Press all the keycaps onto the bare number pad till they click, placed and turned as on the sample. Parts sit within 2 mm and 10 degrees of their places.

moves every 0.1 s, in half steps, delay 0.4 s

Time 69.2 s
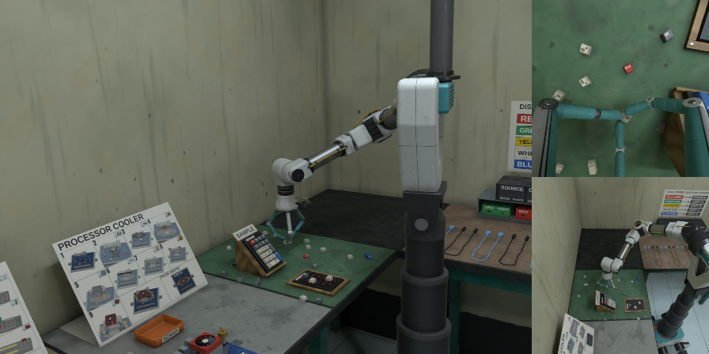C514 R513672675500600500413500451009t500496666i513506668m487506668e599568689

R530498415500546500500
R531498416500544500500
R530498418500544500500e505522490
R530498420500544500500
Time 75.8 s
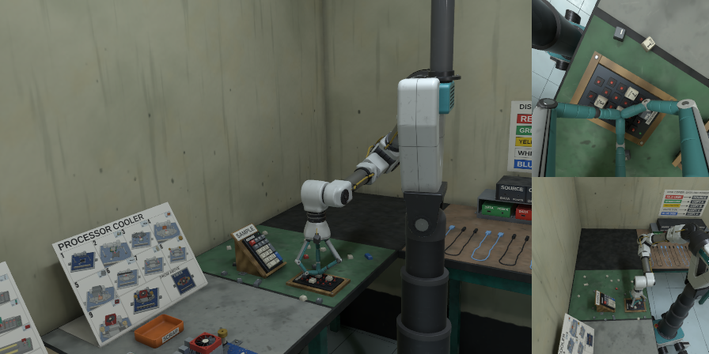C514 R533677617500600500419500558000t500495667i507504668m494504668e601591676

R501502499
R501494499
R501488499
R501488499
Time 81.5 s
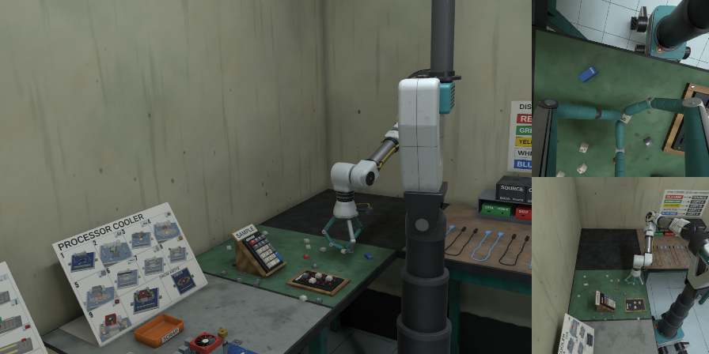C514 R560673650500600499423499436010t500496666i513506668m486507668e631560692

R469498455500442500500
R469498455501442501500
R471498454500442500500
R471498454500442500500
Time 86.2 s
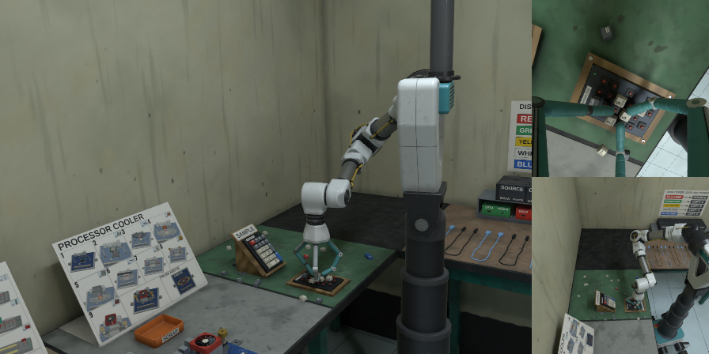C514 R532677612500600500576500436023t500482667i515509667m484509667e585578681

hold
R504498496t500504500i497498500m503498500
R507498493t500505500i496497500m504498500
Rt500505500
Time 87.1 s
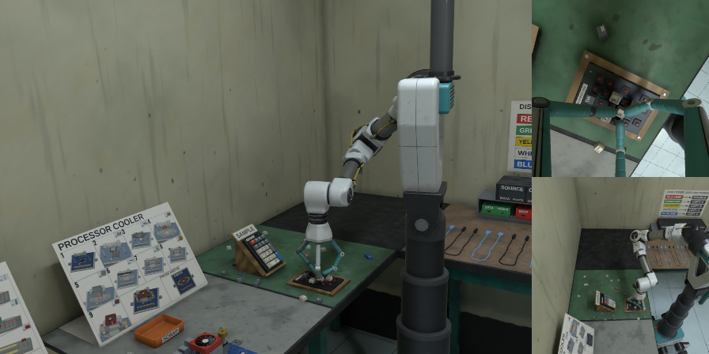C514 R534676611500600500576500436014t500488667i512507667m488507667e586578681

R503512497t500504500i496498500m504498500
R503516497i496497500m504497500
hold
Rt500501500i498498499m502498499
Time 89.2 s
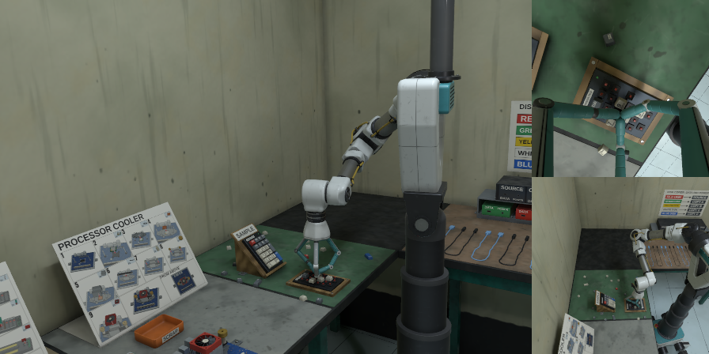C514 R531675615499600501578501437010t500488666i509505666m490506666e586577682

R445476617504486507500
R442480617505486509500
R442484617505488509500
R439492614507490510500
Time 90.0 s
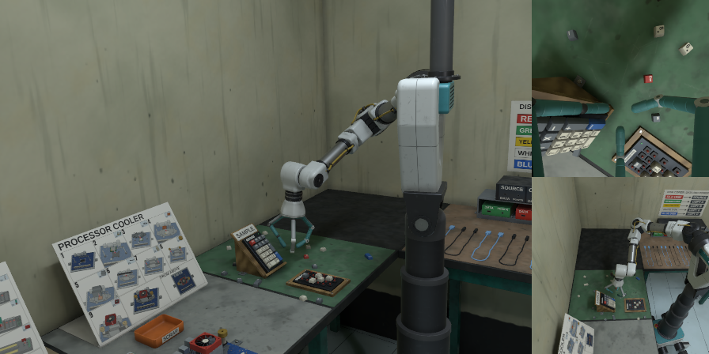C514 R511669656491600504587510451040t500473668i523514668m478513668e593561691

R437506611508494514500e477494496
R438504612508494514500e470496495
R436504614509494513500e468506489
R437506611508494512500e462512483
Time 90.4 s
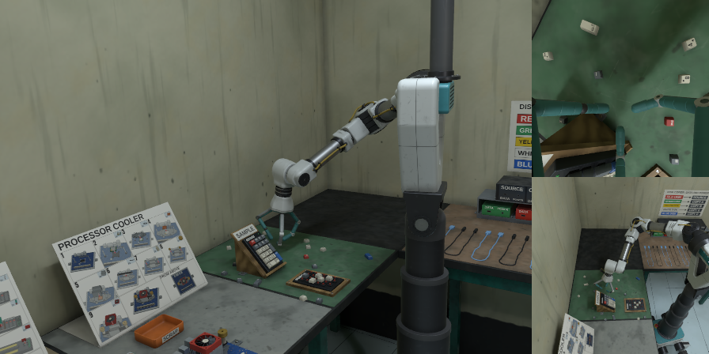C514 R499670677483598506588518456040t500473668i523514668m478513668e593559691

R441508607508494512500
R449516592508494512500
R458526575507494510500
R474536546
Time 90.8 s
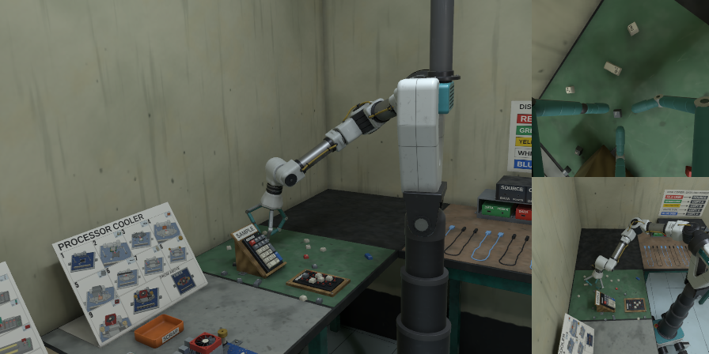C514 R486672700475596510588527461040t500473668i523514668m478513668e586559689

R488538522
R497526506
hold
hold
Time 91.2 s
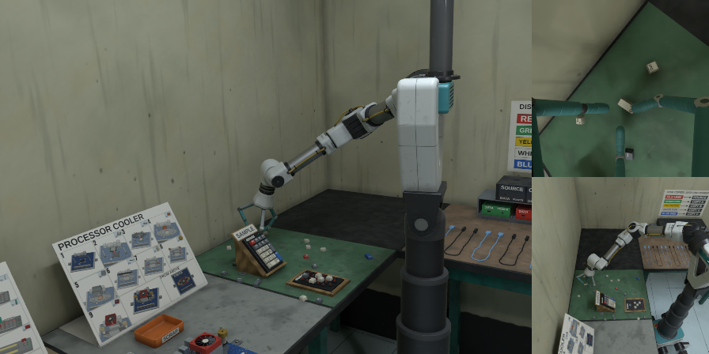C514 R478675714470595511588532465040t500473668i523514668m478513668e580562686

hold
hold
R502496496
R503494494
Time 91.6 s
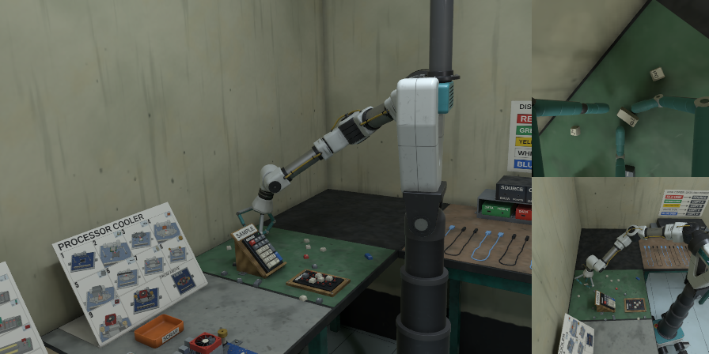C514 R477680716469594512588533465040t500473668i523514668m478513668e576566683

hold
hold
R502496496
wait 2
R502502496t500505500i496497500m505497500
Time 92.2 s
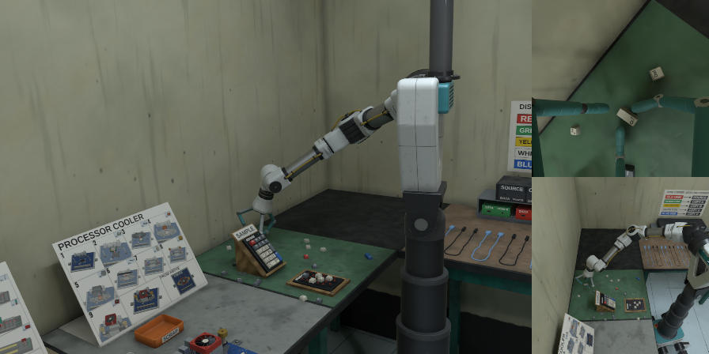C514 R477680716469594512587533465040t500473668i523514668m478513668e577565683

R500506494501498501500
R500508494t500505500i496497500
R500504497t500505500i495498500m505497500
Rt500505500i495498500m505497500
Rt500505500i495498500
R502498496t500505500i496497500m505497500
Rt500505500i496497500m505497500
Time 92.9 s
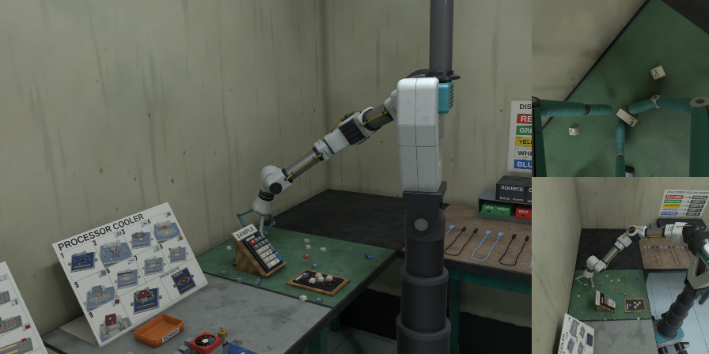C514 R477681716468594512588534466030t500478668i519511668m482510668e576566683

Rt500505500i500499500m501500500
Rt500505499i499501499m500501499
Rt500505500
Rt500505500
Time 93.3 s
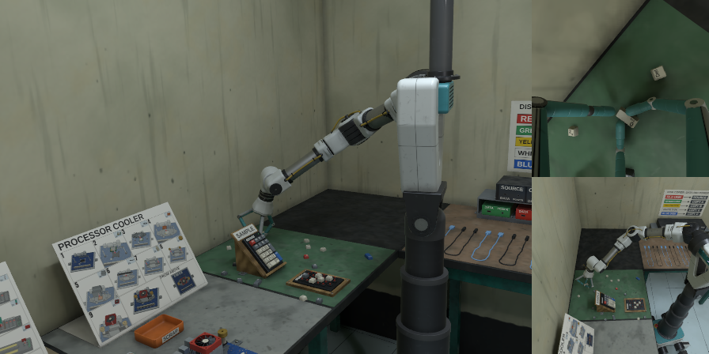C514 R476682716468594512588534466018t500485668i514508668m487507668e576567683

Rt500505500
Rt500500499i499500500m501500500
Rt500500499i498499499m503499499
hold
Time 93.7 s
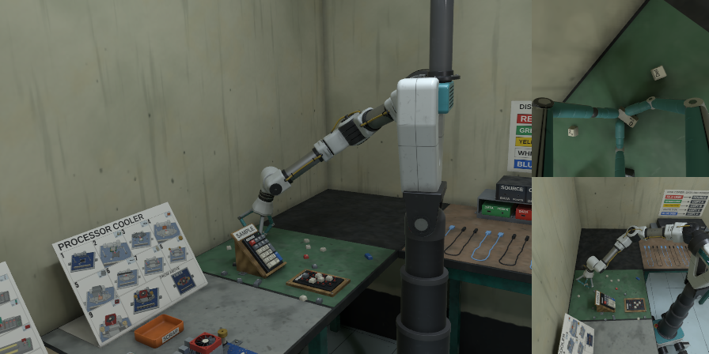C514 R476682716468594512588534466013t500492667i514507667m487506668e576567683

hold
Rm502500499
hold
hold
hold
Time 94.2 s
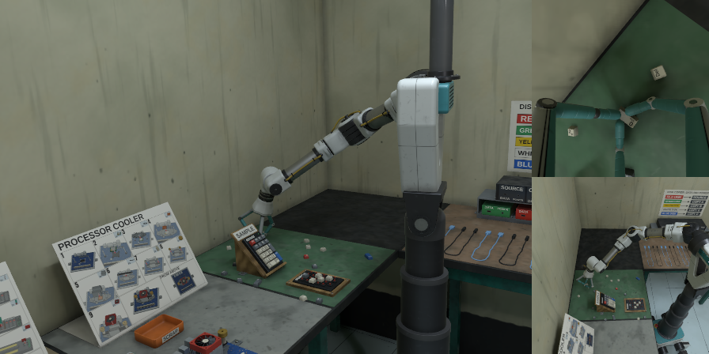C514 R476682716468594512588534466011t500495667i514507667m488506667e576567683

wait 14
R502494496
R502482496
R504470493
R515458481499504499500
R527456464497510497500
R539464445496516496500
R548476431496520496500
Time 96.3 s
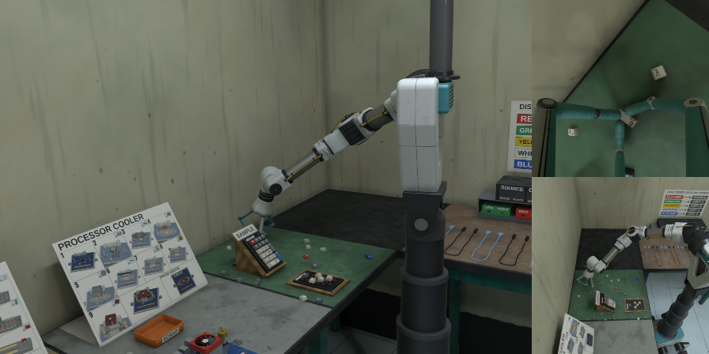C514 R476681716468594512588534466011t500495667i514507667m487506667e576566683

R554486423496522496500e545488519
R558490419496522496500
R558492419496522496500
R557492420496522496500
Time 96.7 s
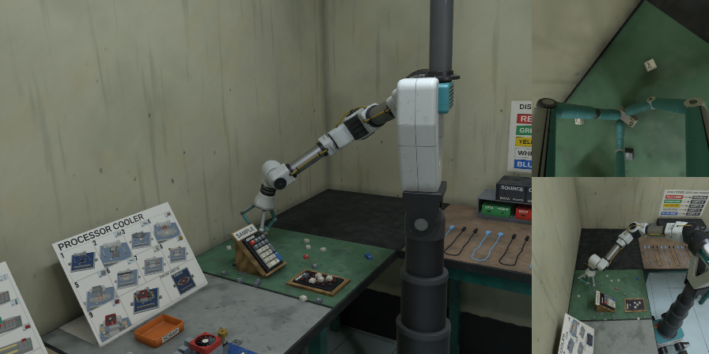C514 R480675711470595513586533461011t500495667i514507667m487506667e582562687

R554494423496522496500
R551492425496524496500
R549494427496524496500
R545494428496524496500
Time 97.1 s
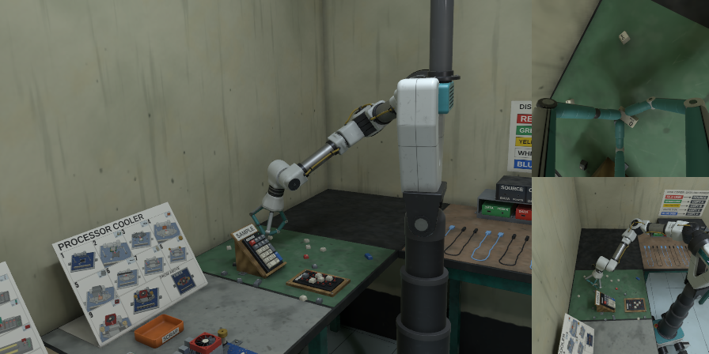C514 R490673697474596514581530449011t500495667i514507667m487506667e591561690

R542494431496526496500
R539494433497528494500
R536494436499528496500
R535494438499528496500
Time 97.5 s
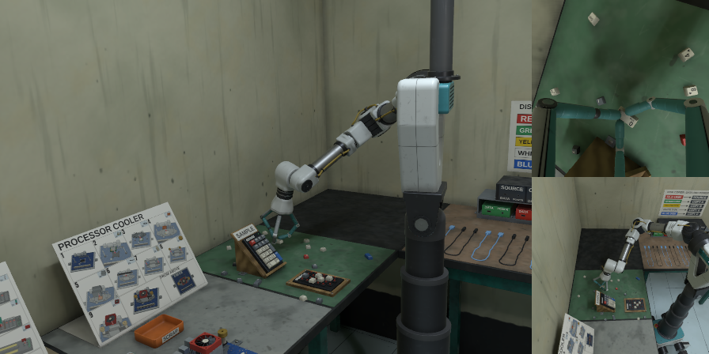C514 R500672684479596516573527437011t500495667i514507667m487506667e596562691

R533496439497530497500
R531496439497530497500e492510494
R529496440499530496500
R529496440499530496500
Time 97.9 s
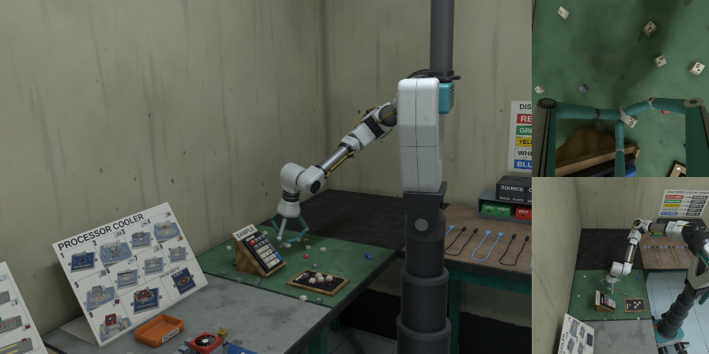C514 R507672673484597517562524425011t500495667i514507667m487506667e597564690

R529496443500532497500
R529496443500532497500
R526496446500532497500
R525496444502532496500
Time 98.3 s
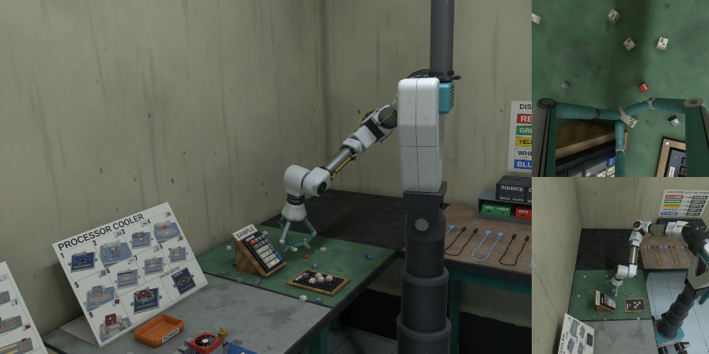C514 R513671663488598518548522415011t500495667i514507667m487506667e596566689

R526498446503530497500
R526496443503530497500
R527496444503530497500
R526496446501530499500
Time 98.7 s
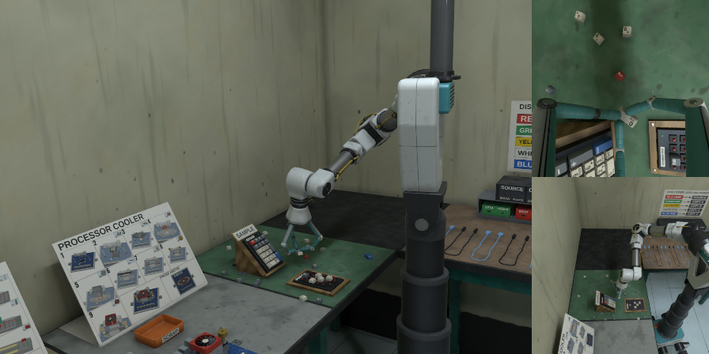C514 R518671653494598520531521407011t500495667i514507667m487506667e594570687

R525496447503530497500
R526498446504530499500
R526496446504530499500
R526498446504530499500
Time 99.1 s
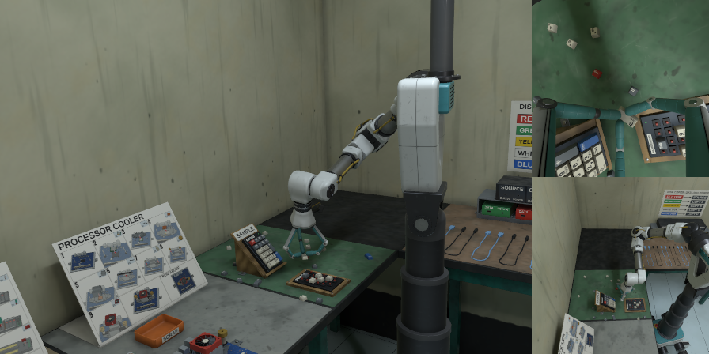C514 R523671643499598522513522403010t500495667i514507667m488506667e590575684

R525496447504530499500
R525496447504530499500
R525496447504528499500
R525498447506528497500e482524475
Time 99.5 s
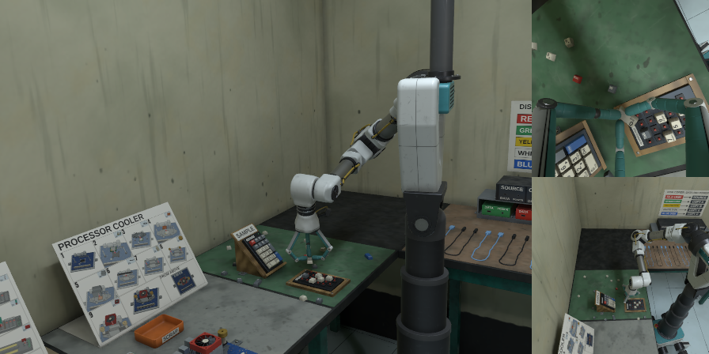C514 R528670634504597523495523403010t500495667i514507667m488506667e588580680

R526498446507528499500
R525498447507530499500
R525498447507528499500e480520475
R526498449507528499500e470508479
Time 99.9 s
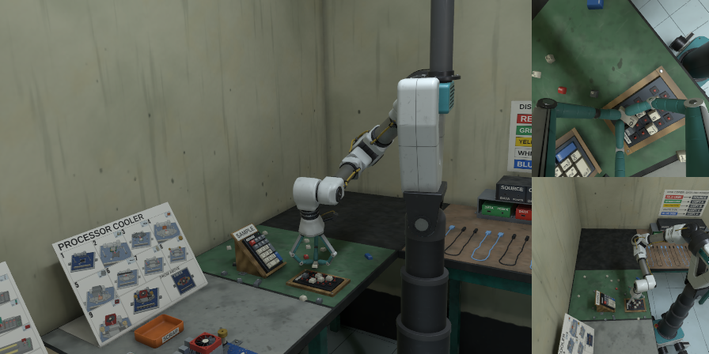C514 R533670625509597524477526406010t500495667i514507667m488506667e585586675

R526502449507528499500e462500483
R524506450506528500500e461496482
R518518458506522500500e465492486
R514524471504516499500e469490490
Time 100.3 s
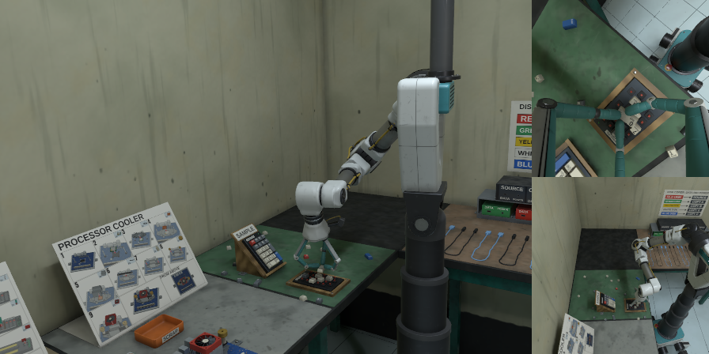C514 R537670616514595526461530413010t500495667i514507667m488506667e581591670

R508520485e480490496
hold
hold
hold
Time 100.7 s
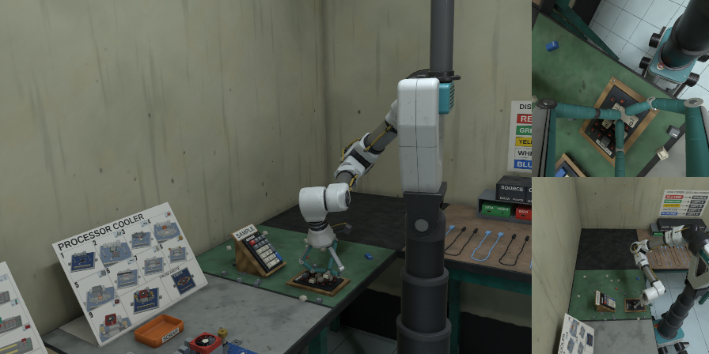C514 R542671608519594527448533422010t500495667i514507667m488506667e574591666

hold
R500498497
R500500497
R499500499
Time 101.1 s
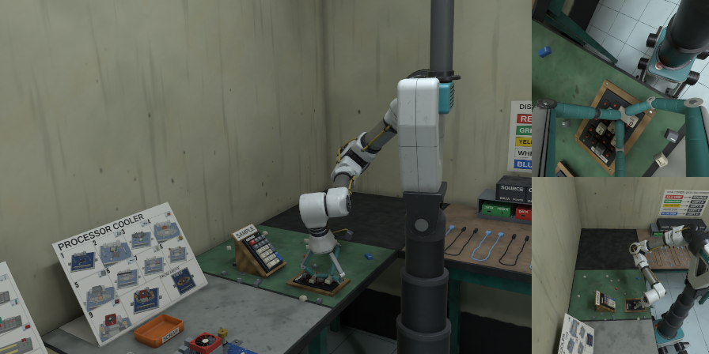C514 R543674606520594528445534424010t500495667i514507667m488506667e571590665

hold
hold
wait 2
R501502499501498501500
R501506499
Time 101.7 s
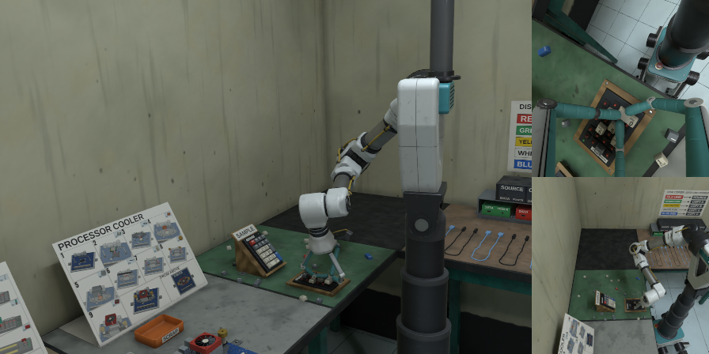C514 R542674607520594527445534424010t500495667i514507667m488506667e571590665

R501508499500498500500
R500508497500498500500
R500506497
R501506499
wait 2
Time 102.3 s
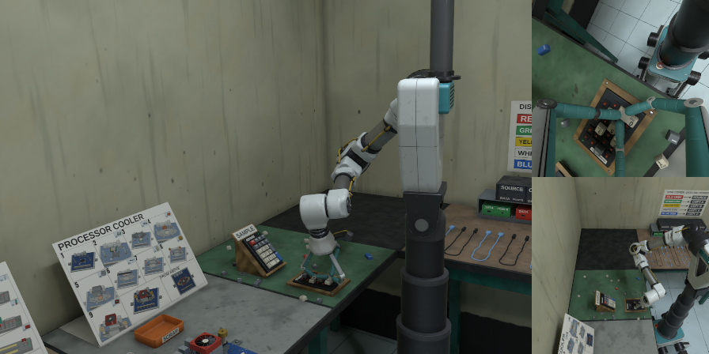C514 R542675607520594528446534423010t500495667i514507667m488506667e571590665

Rm502500500
hold
hold
hold
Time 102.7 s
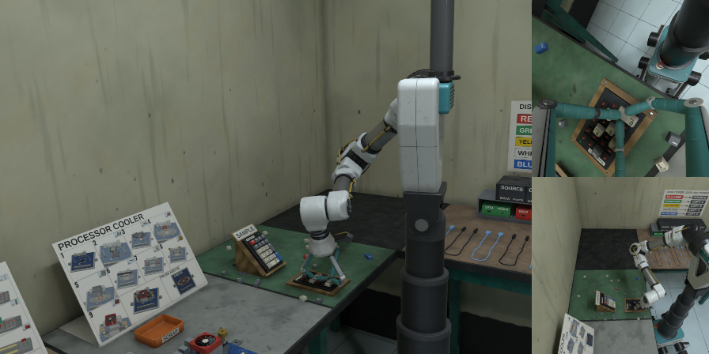C514 R542677607519594528446534423010t500495667i513507667m488506667e571590665

hold
R500500497t500499500m501500500
Rt500494501i500501500m499501500
Rt500489501i501502501m497502501
Rt500489501i502502501m496503501
Ri502502501
hold
R501496499
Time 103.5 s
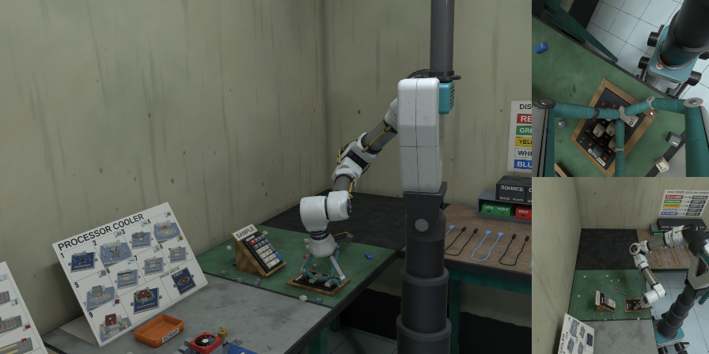C514 R542677607519594528446534423012t500491667i514507667m488506667e571590665

R501492499
R500492497491500505500
R500492494475500518500
R502496496462500527500
R502498496455500531500
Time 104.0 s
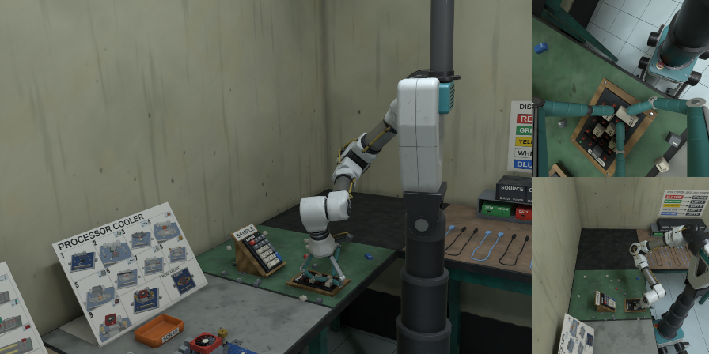C514 R542677607520594528446534423023t500482668i516509668m484509668e571590665

R502498496462500527500
hold
hold
hold
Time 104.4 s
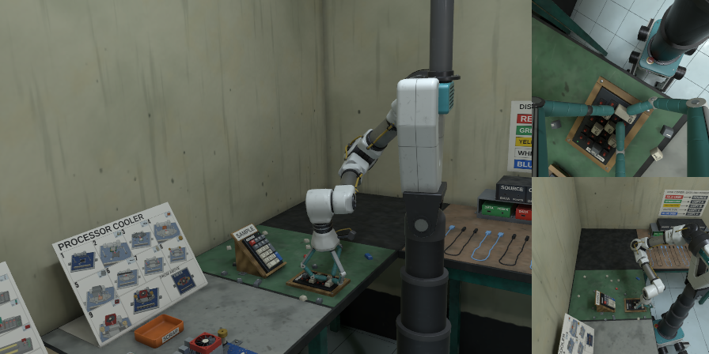C514 R542676605509599513443516419023t500482668i516509668m484509668e579588671

hold
hold
R497498494t500505500i496497500m505497500
R496498490
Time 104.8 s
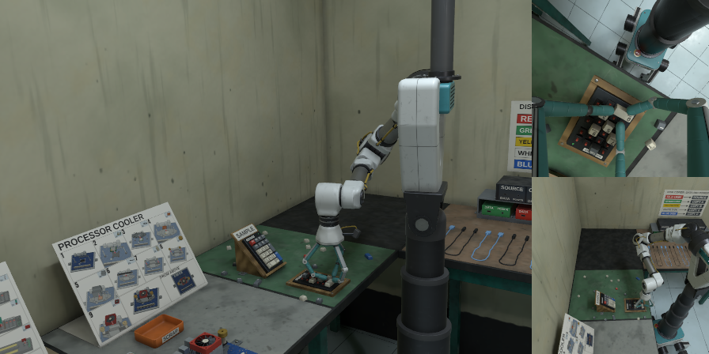C514 R541676604500600500443500418023t500482668i516509668m484509668e590585678

Rt500505500i495497500m505497500
R499500493t500505500i495498500m505497500
R500502497t500505500i495498500m505497500
R500504497t500505500i495497500m505497500
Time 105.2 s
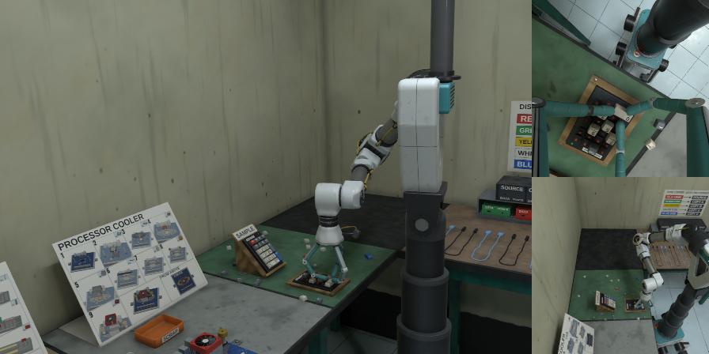C514 R541676604500600500443500418018t500485668i514508668m487507668e590585677

R501506499t500505500i496497500m505497500
R501510499t500505500i496497500
R501512499t500502499i498499498m503499498
R500516497t500504497i494497496m506497496
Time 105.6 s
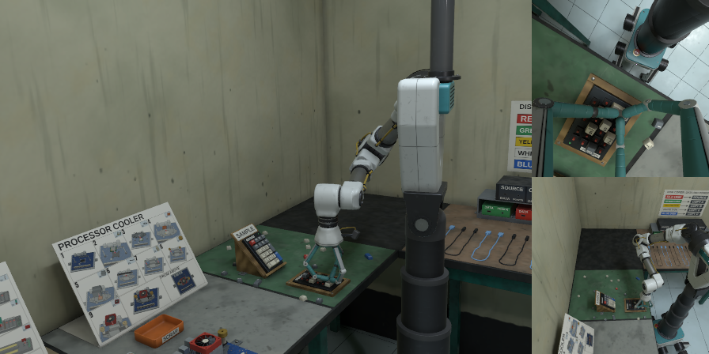C514 R540677603500600500443500418003t500492668i507504668m494503668e589586677

R500516497500500500500t500506496i492495494m509495494
hold
R501506499
R501500499
